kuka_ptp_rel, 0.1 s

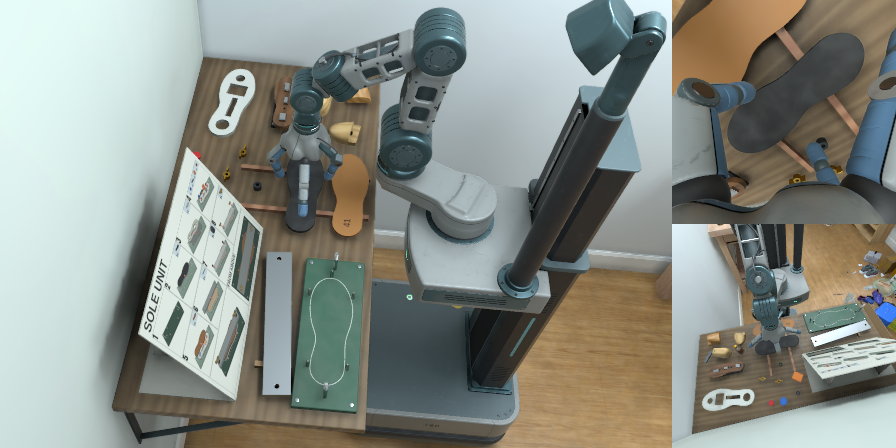R joints 26 -26 -13 143 0 50 -4, 426 -75 78, 0 0 -100, 100 6 0, 91, tips 0 -55 157, 124 0 138, 0 55 157, -124 0 138. Torso joints 572. Base. Camera 364 986 1357, -1 -58 -81, -100 -7 7

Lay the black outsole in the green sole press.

PTP_REL {A1 -0.09, A2 0.08, A3 0.89, A4 0.45, A5 0.01, A6 -1.31, A7 0.00}
GRIP(91.4)
